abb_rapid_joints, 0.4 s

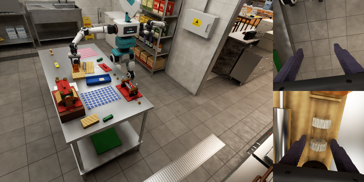R joints 99 107 -111 66 -88 77 -24, 187 -749 30, -1 0 -100, -29 -96 0, 64. L joints 107 36 -81 112 111 -102 80, 372 125 266, 0 0 -100, -1 100 0, 80. Torso joints 399. Base. Camera 1843 -1065 1005, -62 47 -63, 54 84 10
T_ROB_R: MoveAbsJ [98.8,107.1,-111.4,66.5,-87.5,77.2,-23.8], vmax, fine, tool0;
T_ROB_R: g_MoveTo 63.8;
T_ROB_L: MoveAbsJ [107.4,36.2,-80.9,111.9,110.8,-102.1,79.5], vmax, fine, tool0;
T_ROB_L: g_MoveTo 80.3;
Set_torso [398.7];
Set_base [0.0,0.0,0.0];

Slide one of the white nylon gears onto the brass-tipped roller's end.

T_ROB_R: MoveAbsJ [98.7,107.2,-111.5,66.5,-87.4,76.9,-23.8], vmax, fine, tool0;
T_ROB_R: g_MoveTo 23.8;
